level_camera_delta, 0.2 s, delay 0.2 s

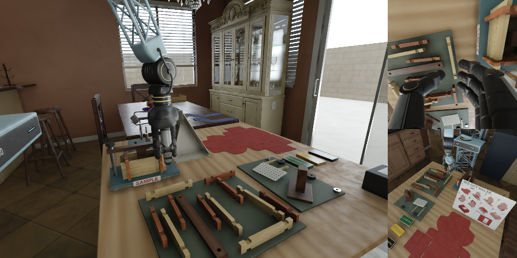R -105 277 623, 0 100 0, -24 0 97, 28, tips 0 -29 177, 30 22 178, 0 22 178, -30 22 178. Base. Camera 439, -1 29 96, 100 4 0

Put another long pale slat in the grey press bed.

R500528500500476500492t500508497i500496498m500496498r500496498 B500500500
